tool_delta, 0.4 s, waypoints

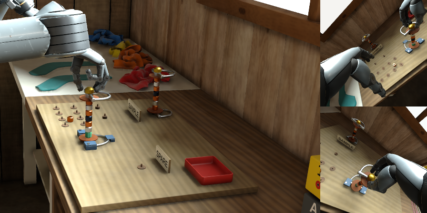R -175 437 1455, -1 100 0, 96 1 29, 28, tips 17 25 123, 26 69 125, 6 69 125, -13 40 67. L -341 389 1656, -1 100 0, -97 -1 -23, 96, tips 17 13 122, 29 -106 123, 6 -107 125, -18 -107 121. Base. Camera 630, 2 32 95, 100 -7 0

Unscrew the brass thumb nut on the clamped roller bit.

R500502501501500599501t499500500i500499500m500500500r500500500 L499500500500500500500 B500500500
